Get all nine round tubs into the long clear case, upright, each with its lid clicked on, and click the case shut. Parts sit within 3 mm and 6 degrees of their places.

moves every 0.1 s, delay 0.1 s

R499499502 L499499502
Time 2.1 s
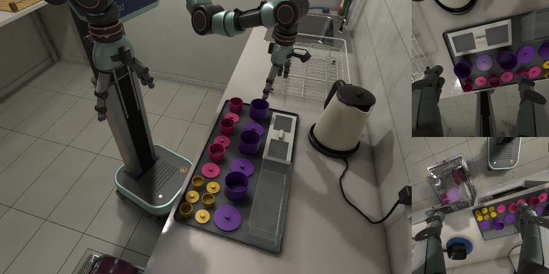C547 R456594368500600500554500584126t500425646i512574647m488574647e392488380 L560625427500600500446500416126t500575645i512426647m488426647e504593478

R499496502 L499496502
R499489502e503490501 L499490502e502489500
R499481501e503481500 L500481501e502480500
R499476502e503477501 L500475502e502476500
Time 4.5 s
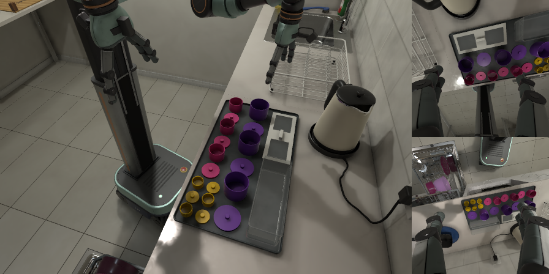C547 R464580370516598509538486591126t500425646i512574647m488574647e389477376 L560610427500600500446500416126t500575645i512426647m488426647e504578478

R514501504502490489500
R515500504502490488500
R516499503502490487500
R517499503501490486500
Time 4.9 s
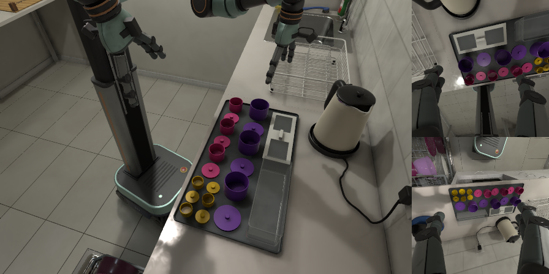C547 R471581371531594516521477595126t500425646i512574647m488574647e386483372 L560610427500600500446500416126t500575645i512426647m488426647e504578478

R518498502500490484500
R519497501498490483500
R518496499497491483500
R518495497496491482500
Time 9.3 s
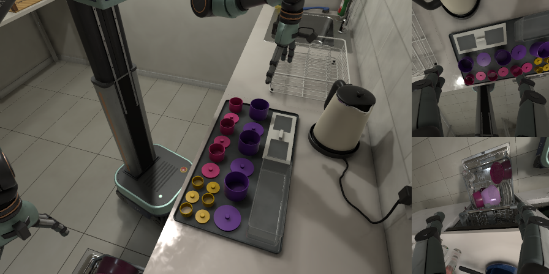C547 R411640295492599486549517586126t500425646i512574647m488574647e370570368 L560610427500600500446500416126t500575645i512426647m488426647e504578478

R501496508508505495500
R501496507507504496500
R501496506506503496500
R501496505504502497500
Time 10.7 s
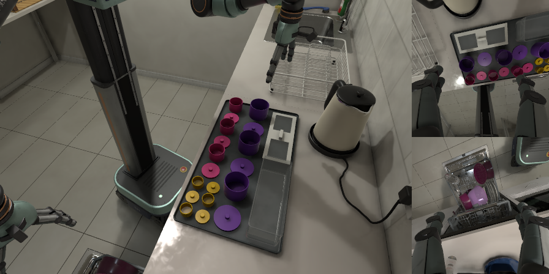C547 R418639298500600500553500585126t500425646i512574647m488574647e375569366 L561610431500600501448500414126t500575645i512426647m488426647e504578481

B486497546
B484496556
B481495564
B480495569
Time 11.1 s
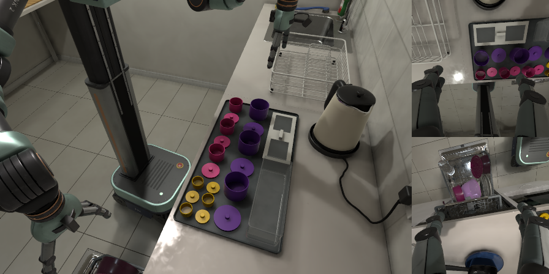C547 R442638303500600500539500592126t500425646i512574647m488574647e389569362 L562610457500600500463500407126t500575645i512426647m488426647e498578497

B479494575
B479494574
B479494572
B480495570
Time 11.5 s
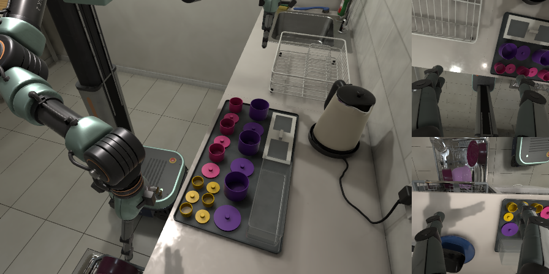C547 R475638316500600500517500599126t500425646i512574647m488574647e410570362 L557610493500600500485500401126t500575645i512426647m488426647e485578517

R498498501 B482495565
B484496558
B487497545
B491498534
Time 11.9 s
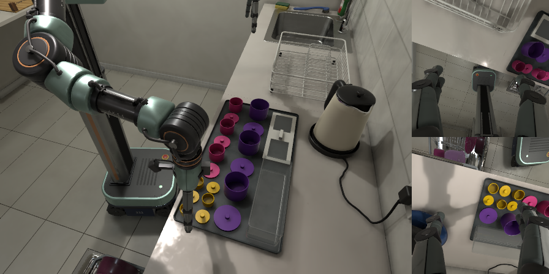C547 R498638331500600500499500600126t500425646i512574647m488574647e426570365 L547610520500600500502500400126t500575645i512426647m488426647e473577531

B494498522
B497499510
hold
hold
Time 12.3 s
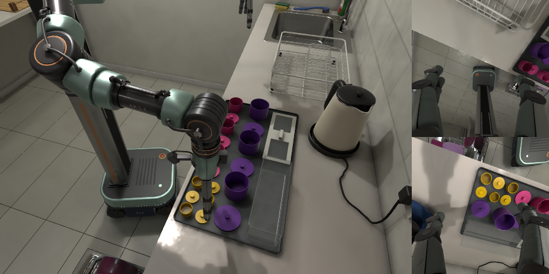C547 R503638334500600500495500600126t500425646i512574647m488574647e430570366 L545610526500600500507500400126t500575645i512426647m488426647e470577534

hold
hold
R497499502500506500500t500503500i500497500m500497500
R497502501500513500500t500512500i500489500m500489500
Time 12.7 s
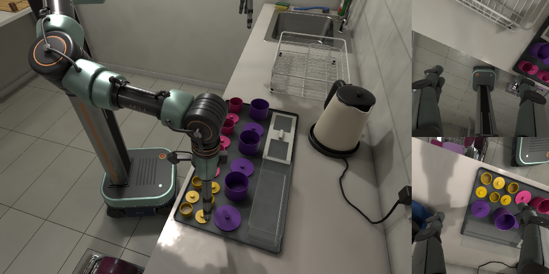C547 R503638335500600500499500600126t500426646i512573647m488573647e430570365 L545610526500600500506500400126t500575645i512426647m488426647e470578534

R497505500500516500500i500488500m500488500
R498507501500517499500t500510500i500489500m500489500
R498508501500518499500t500507499i500490499m500490499
R497509501500518500500t500506500i500489500m500489500
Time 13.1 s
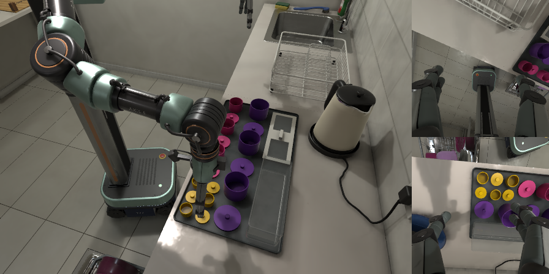C547 R503642334500600500524500597103t500439646i512559647m488559647e430571366 L545610525500600500506500400126t500575645i512426647m488426647e469578534

R498509501500518500500t500506500i500489500m500489500
R498509501500518500500t500506500i500488500m500488500
R498510501500518500500t500507500i500489500m500489500
R498511501500518500500t500508500i500488500m500489500
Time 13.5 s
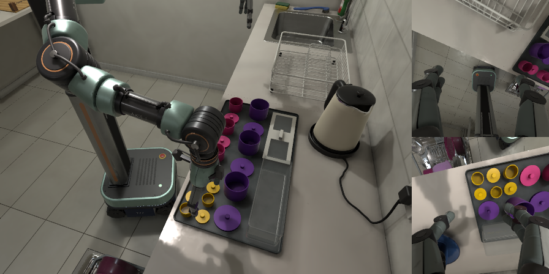C547 R502647334500600500550500587083t500446646i512545647m488545647e431574368 L545610526500600500506500400126t500575645i512426647m488426647e469578534

R498511501499518500500t500509500i500488500m500488500
R497511502499518500500t500509500i500488500m500488500
R497511501500517500500t500509500i500488500m500488500
R497513501500517499500t500509500i500488500m500488500
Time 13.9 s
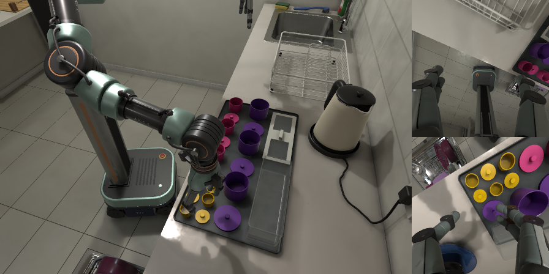C547 R502653334500600500572500570059t500456646i512532647m488532647e432577370 L545610526500600500506500400126t500575645i512426647m488426647e469578534

R498514501500518499500t500511500i500488500m500488500
R498515501500518500500t500512500i500489500m500489500
R498517501500516500500t500512500i500494500m500494500
R497518501499515500500t500513500i500496500m500496500
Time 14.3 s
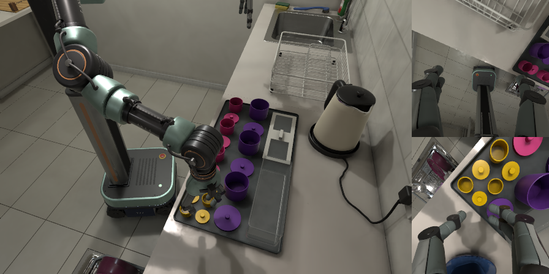C547 R501660334500600500587500548034t500469646i512520647m488520647e435580374 L544610526500600500506500400126t500575645i512426647m488426647e469578534

R498514501499511500500t500507500
R498509501500506500500t500503499i500496499m500496499
Rt500504500i500499500m500499500
R498499501t500503499i500498499m500498499
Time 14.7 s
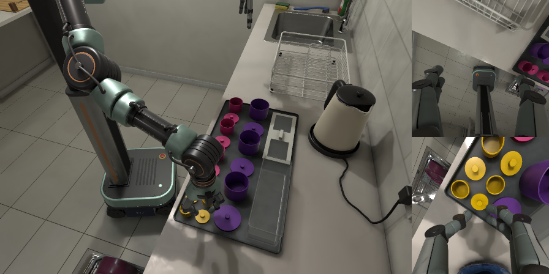C547 R501665334500600500592500538024t500476645i512517646m488517646e438582376 L545610526500600500506500400126t500575645i512426647m488426647e469578534

Rt500506499i500497499m500497499
Rt500501500i500501500m500500499
Rt500502500m500502500
Rm500502501
R499498501500501500500
hold
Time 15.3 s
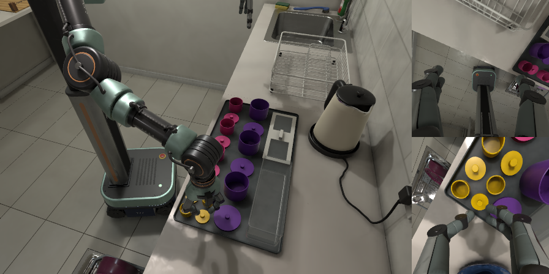C547 R501665334500600500592500538020t500481645i512517646m488518646e438582376 L545610526500600500506500400126t500575645i512426647m488426647e469578534

R498500502
R498504501
R498509501
R498513501
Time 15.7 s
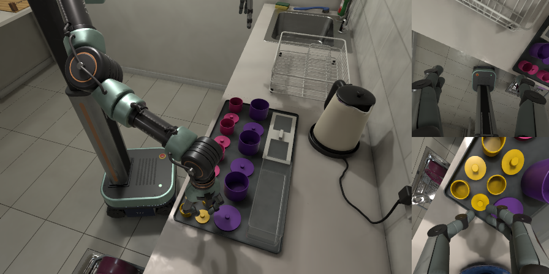C547 R501668334500600500593500538020t500481645i512518646m488518647e439582377 L544610526500600500506500400126t500575645i512426647m488426647e469578534

R498514501
R499511501
R499507502
R498504502
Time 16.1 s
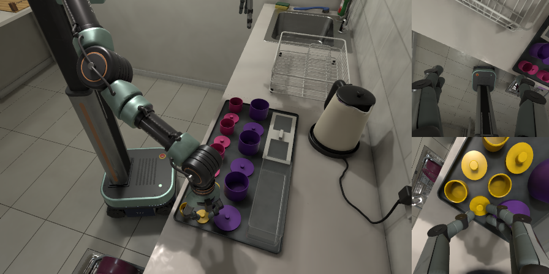C547 R501673334500600501593500538020t500481645i512518646m488518647e444583380 L545610526500600500506500400126t500575645i512426647m488426647e469578534

R498503502
R498502502
R498501502
hold
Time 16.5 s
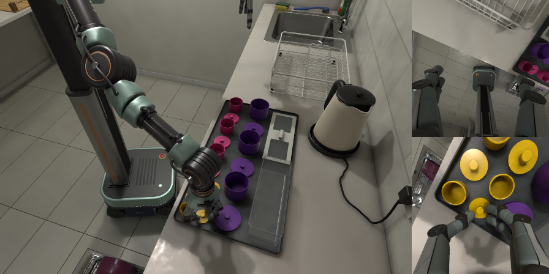C547 R501675334500600500593500538020t500481645i512518646m488518647e446583381 L544610526500600500506500400126t500575645i512426647m488426647e469578534

hold
hold
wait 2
R498499501
R499500501
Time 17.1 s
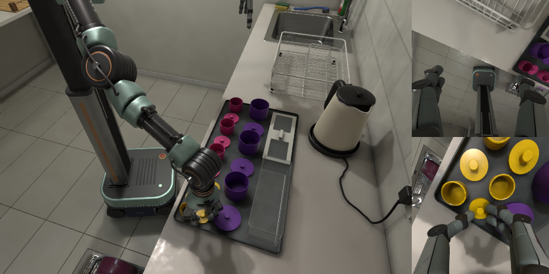C547 R501675334500600500593500538020t500481645i512518646m488518647e446583381 L544610526500600500506500400126t500575645i512426647m488426647e469578533

hold
R498500502m500501500
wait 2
R498499502t500500501
R498498502
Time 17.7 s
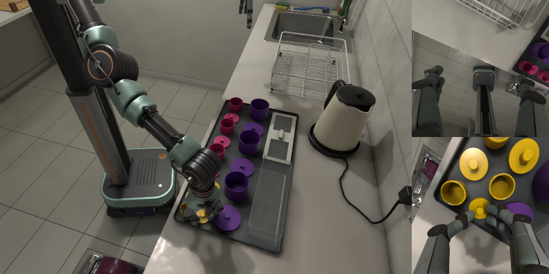C547 R501676334500600500593500538019t500481645i512518646m488517646e447583381 L544610526500600500506500400126t500575645i512426647m488426647e469577533

Rt500499501i500501501
hold
hold
hold
Rt500506500i500494500m500496501
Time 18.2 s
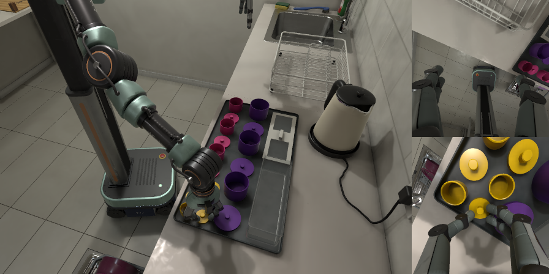C547 R501675334500600500593500538020t500481646i512518647m488518646e446583381 L545610526500600500506500400126t500575645i512426647m488426647e469577533

hold
Rm500495500
Rt500506499i500494499m500494499
Ri500494499m500493499
Rt500501500i500499500
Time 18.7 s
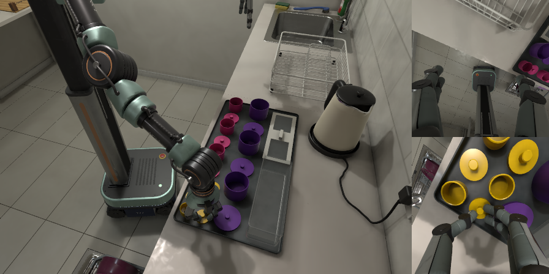C547 R501675334500600500593500538009t500487646i512513647m488512647e446583381 L544610526500600500506500400126t500575645i512426647m488426647e469578533

Rm500495500
Rm500496500
Rm500496500
Rt500504498i500496498m500499499
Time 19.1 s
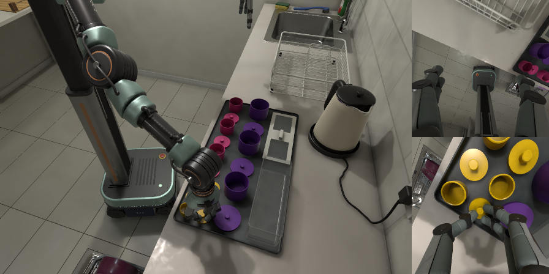C547 R501675334500600500593500538006t500487646i512513647m488507646e446583381 L544610526500600500506500400126t500575645i512426647m488426647e469577533

Rt500507497i500494497m500498498
Rt500508497i500493497
R498496501i500493498
R498493501t500506498
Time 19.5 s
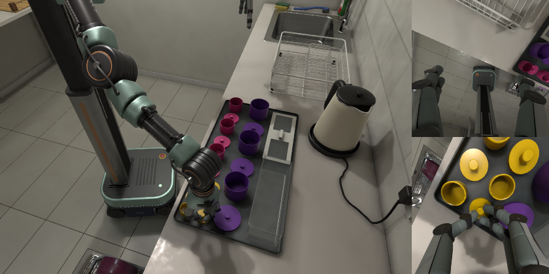C547 R501675334500600500593500538003t500489645i512513647m488504645e445583381 L545610526500600500506500400126t500575645i512426647m488426647e469578533

R499486502
R500480506i500491497
R501478512
R504481519
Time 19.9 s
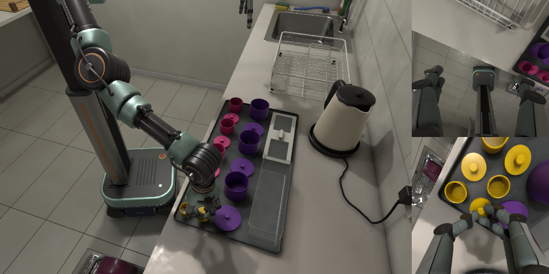C547 R502670335500600500593500538003t500489645i512513647m488504645e438583377 L545610525500600500506500400126t500575645i512426647m488426647e469578533

R506487523
R506493524
R504497519500500500500
R503498512
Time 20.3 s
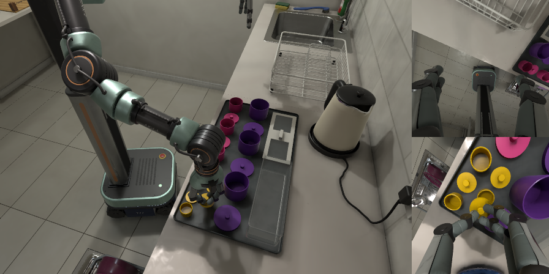C547 R504665344500600500593500538003t500489645i512513647m488504645e434585377 L544610526500600500506500400126t500575645i512426647m488426647e470577534

R501498507
hold
hold
hold
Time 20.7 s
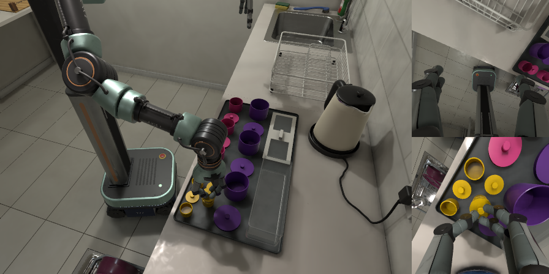C547 R505665347500600500593500538003t500489645i512513647m488504645e434586378 L544610525500600500506500400126t500575645i512426647m488426647e469578533

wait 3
R498497502
hold
hold
R498498501
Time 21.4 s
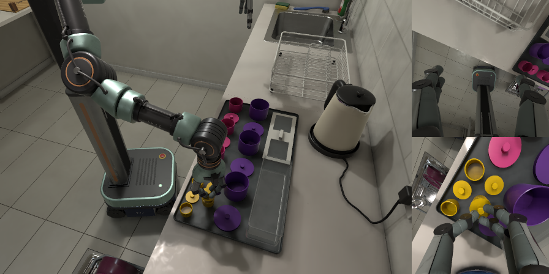C547 R505665347500600500593500538003t500489645i512513647m488504645e434586378 L544610526500600500506500400126t500575645i512426647m488426647e469578533

hold
hold
R499501500
R499505500
R499508500
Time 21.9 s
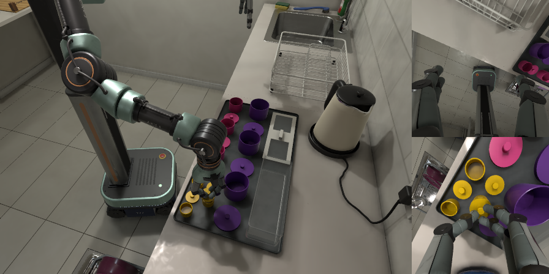C547 R505666347500600500593500538003t500489645i512513647m488504645e434586378 L545610526500600500506500400126t500575645i512426647m488426647e469578534

R499510500
R499511500
R498509501
R498509502
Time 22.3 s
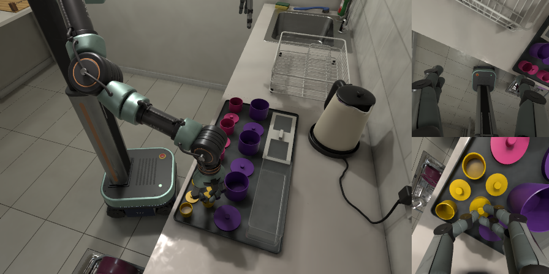C547 R505671346500600500593500538003t500489645i512513647m488504645e437587380 L545610526500600500506500400126t500575645i512426647m488426647e469577534

R498510502
R498512502
R498514501i500493498
hold
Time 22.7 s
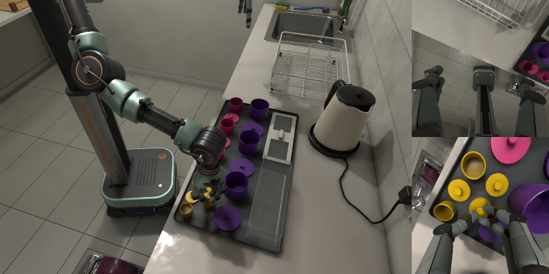C547 R505671346501600500593500538003t500489645i512512646m488504645e439587382 L544610526500600500506500400126t500575645i512426647m488426647e470577533

hold
R498509501
R497504501
R497500501
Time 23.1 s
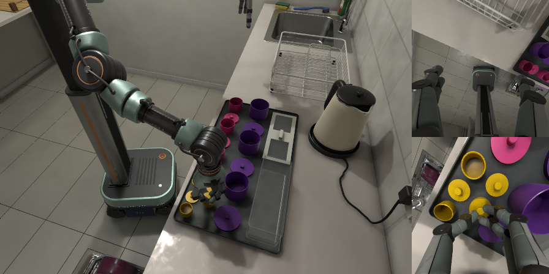C547 R505671346500600500592500538003t500489645i512513646m488504645e438587381 L544610526500600500506500400126t500575645i512426647m488426647e470577534

R497498501
R498498502
R498498502
hold
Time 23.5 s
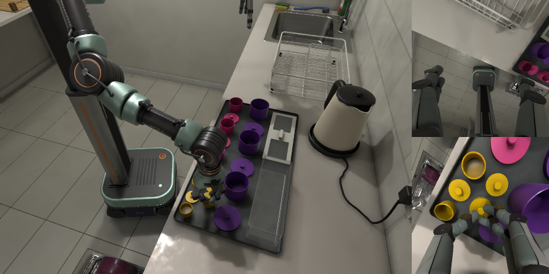C547 R505671346500600500593500538003t500489645i512513647m488504645e437587380 L545610525500600500506500400126t500575645i512426647m488426647e470577533

hold
R499494502
R499490504
R500486508
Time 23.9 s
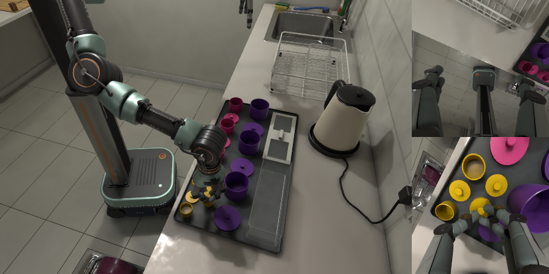C547 R505669347500600500593500538003t500489645i512513647m488504645e436587380 L545610525500600500506500400126t500575645i512426647m488426647e470577533

R501483514
R503482521
R506484529
R508487537
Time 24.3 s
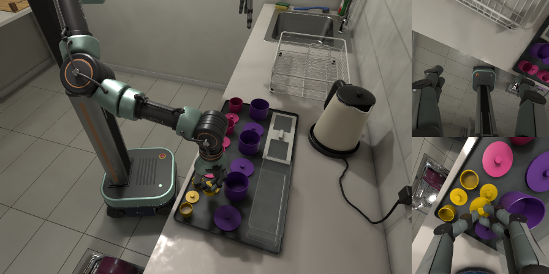C547 R507663354500600500593500538003t500489645i512513647m488504645e433587378 L544610526500600500506500400126t500575645i512426647m488426647e469578534

R509488544
R510490548
R510492549
R511494551
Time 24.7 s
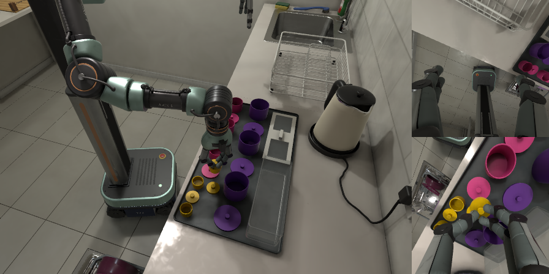C547 R512659375500600500593500538003t500489645i512513647m488504645e432593385 L545610526500600500506500400126t500575645i512426647m488426647e469577534

R511495551
R511496550
R511497550
R511498550
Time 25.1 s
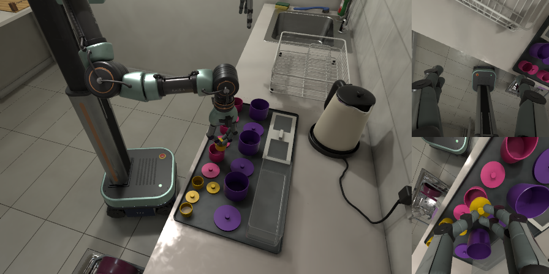C547 R517657397500600500593500538003t500489645i512513647m488504645e437601400 L545610526500600500506500400126t500575645i512426647m488426647e469577533

R511499550
R510499547
R508500540
R506500533
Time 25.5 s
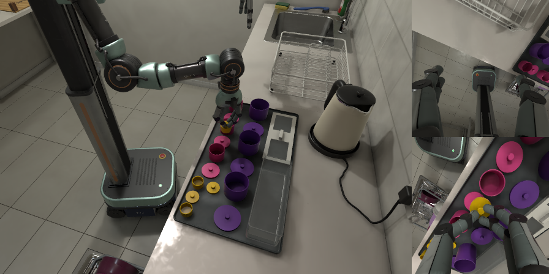C547 R522658417500600500593500538003t500489645i512513647m488504645e442606416 L545610526500600500506500400126t500575645i512426647m488426647e469577533

R505500526
R503500517
R501500510
R500499505
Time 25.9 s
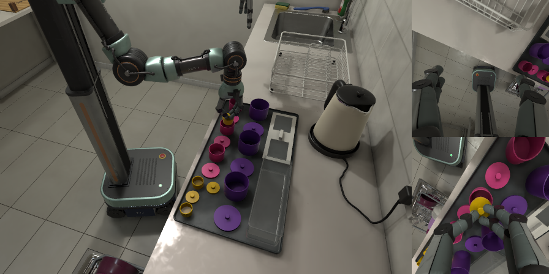C547 R524658426500600500593500538003t500489645i512513647m488504645e444607424 L545610526500600500506500400126t500575645i512426647m488426647e469578533

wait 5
R499499500
hold
hold
Rt500505498i500491497m500497498
hold
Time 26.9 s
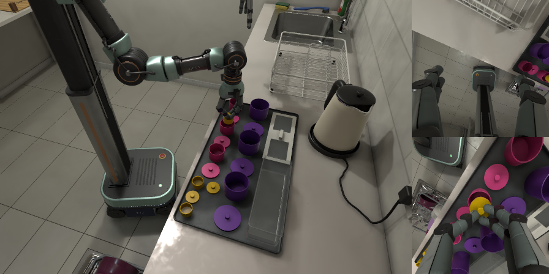C547 R524658426500600500593500538001t500489645i512513647m488502643e445607424 L545610526500600500506500400126t500575645i512426647m488426647e469578533

hold
Rm500498499
Rm500498499
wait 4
R498501500
R498504500501500500500
R498509499502500500500
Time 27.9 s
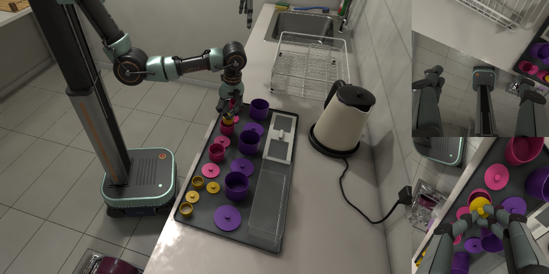C547 R524659426500600501593500538001t500489645i512513647m488501642e444607423 L545610526500600500506500400126t500575645i512426647m488426647e469578533

R497513499503500500500
R498515500
R498516500
R499513501
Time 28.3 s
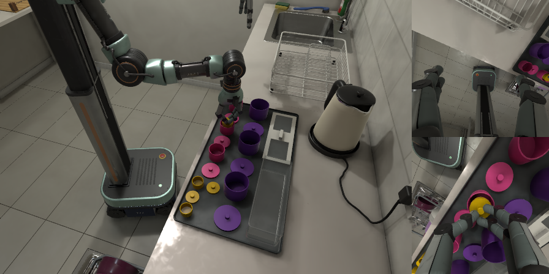C547 R524666425500600503593499538001t500489645i512513647m488501642e444607423 L545610526500600500506500400126t500575645i512426647m488426647e469578533

R499510501
R499506501
R499503501
R498501501
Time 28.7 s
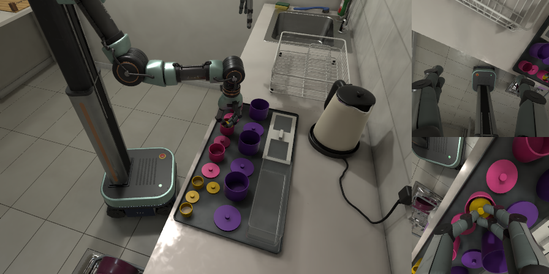C547 R524669425500600503593499538000t500489645i512513647m488500642e444607423 L545610526500600500506500400126t500575645i512426647m488426647e469578533

hold
R499499500
hold
Rt500497500i500502500m500500499
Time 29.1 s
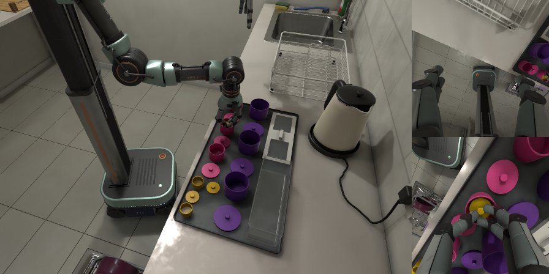C547 R524670425500600503593499538000t500489645i512513647m488500642e444607423 L544610526500600500506500400126t500575645i512426647m488426647e469578533

Rt500498499i500503500
Rt500497499
Rt500497500i500503500m500500499
Rt500496500m500499499
